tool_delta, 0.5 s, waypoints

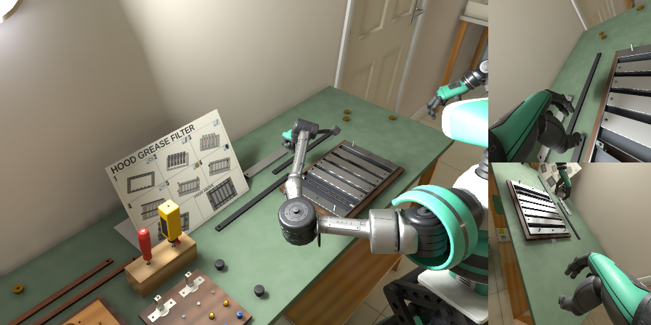R 744 839 1349, 0 100 0, -99 0 13, 40, tips 14 20 124, 24 74 126, 7 75 125, -10 40 66, -21 40 59. L 197 903 1180, -1 100 5, 10 5 -99, 40, tips 15 -20 124, 24 -74 125, 7 -74 126, -10 -41 65, -21 -39 59. Base. Camera 991, 1 62 78, 100 -1 0

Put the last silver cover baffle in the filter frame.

R500500501500500500500t500500500i500500500m500500500r500500500l499500499 L418443517500496432499t500500500i500500500m500500500r500501501l500500500
